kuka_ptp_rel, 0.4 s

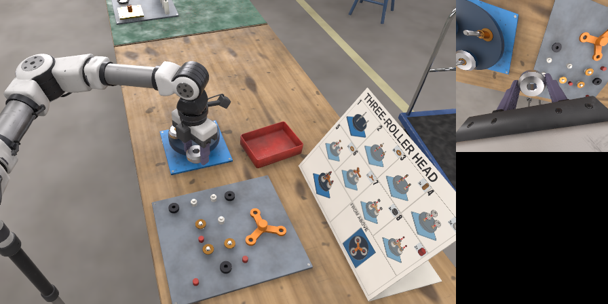R joints -88 95 82 104 83 96 118, 640 282 140, 0 0 -100, 71 -71 0, 51. Torso joints 630. Base. Camera 706 -386 842, 2 69 -72, 100 -2 1

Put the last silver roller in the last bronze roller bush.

PTP_REL {A1 1.00, A2 1.05, A3 0.10, A4 -15.16, A5 0.88, A6 1.56, A7 14.06}
GRIP(39.7)
